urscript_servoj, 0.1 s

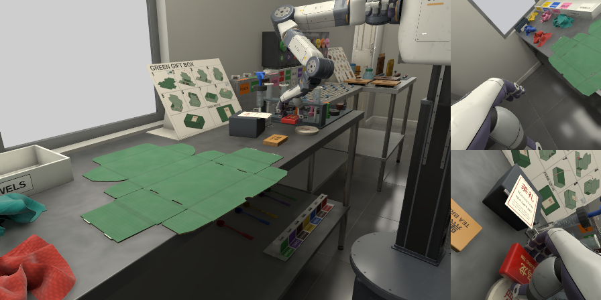R joints 78 75 -120 131 46 -101 138, 289 -417 60, -27 -7 -96, 23 -97 0, 53, tips 15 13 125, 20 81 126, 4 81 126, -13 80 121, -28 78 109. L joints 107 13 -81 103 72 -98 87, 499 -51 401, 0 0 -100, -100 0 0, 96, tips 15 12 123, 21 -106 124, 4 -106 125, -13 -107 122, -28 -104 102. Torso joints 741. Base. Camera 1297 255 348, -66 -68 -33, -71 70 -2
servoj([1.3692, 1.3134, -2.0993, 2.2843, 0.8001, -1.7549, 2.4043]) # right
rq_move(113) # right
set_thumb([0.015, 0.013, 0.125]) # right
set_index([0.020, 0.081, 0.126]) # right
set_middle([0.004, 0.081, 0.126]) # right
set_ring([-0.013, 0.080, 0.121]) # right
set_little([-0.028, 0.078, 0.109]) # right
servoj([1.8669, 0.2211, -1.4119, 1.7891, 1.2525, -1.7154, 1.5186]) # left
rq_move(0) # left
set_thumb([0.015, 0.012, 0.123]) # left
set_index([0.021, -0.106, 0.124]) # left
set_middle([0.004, -0.106, 0.125]) # left
set_ring([-0.013, -0.107, 0.122]) # left
set_little([-0.028, -0.104, 0.102]) # left
set_torso([0.741])
set_base([0.000, 0.000, 0.0000])

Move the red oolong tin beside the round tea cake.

servoj([1.3440, 1.4563, -2.1222, 2.2539, 0.6942, -1.6469, 2.2833]) # right
rq_move(152) # right
set_thumb([0.015, 0.026, 0.124]) # right
set_index([0.020, 0.074, 0.125]) # right
set_middle([0.004, 0.075, 0.125]) # right
set_ring([-0.013, 0.079, 0.121]) # right
servoj([1.8663, 0.2210, -1.4128, 1.7866, 1.2518, -1.7145, 1.5161]) # left
